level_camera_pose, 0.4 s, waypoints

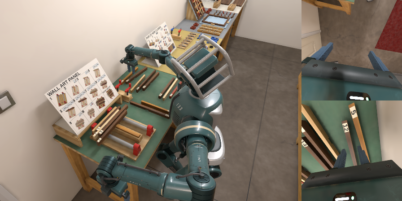R -157 976 1410, 0 100 0, -81 0 59, 35. L -140 829 341, 0 100 1, 86 0 -51, 110. Base. Camera 1059, 0 68 73, 100 -1 0
R461744602500600500419500559035 L465707335500600501586500449110 B500500500

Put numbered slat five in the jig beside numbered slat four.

R461744602500600500419500558035 L465707335500600501585500448110 B484455556
